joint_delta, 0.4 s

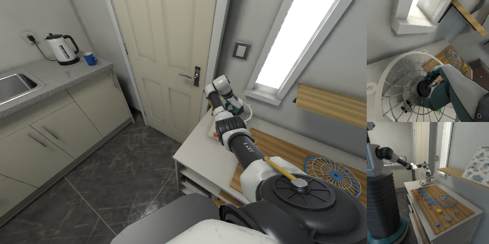R joints 51 26 37 -19 -101 105, 474 -579 135, 0 0 -100, -63 -78 0, 46, tips 14 16 124, 24 78 125, 6 77 125, -10 40 62, -21 39 58. Torso joints 385. Base. Head -26 47. Camera 72 -40 705, 60 -30 -74, -44 -90 1

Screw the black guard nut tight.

R358530731553539295499t500500500i500500500m500500500r500500503l500500501 B500500500
